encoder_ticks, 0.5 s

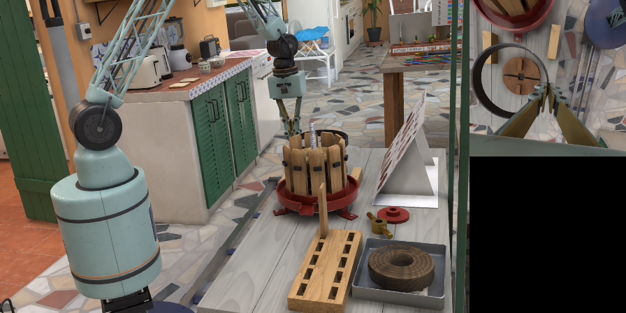R joints -6 34 116 -2 28 -42, 710 72 136, 3 -1 -100, -76 65 -3, 5. Torso joints 42. Base. Camera 13 -1497 690, 27 91 -33, 94 -32 -13
1974,2438,3369,2026,2368,1576,5,42,0,0,2048

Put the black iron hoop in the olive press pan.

2009,2327,3367,2020,2479,1542,0,42,0,0,2048
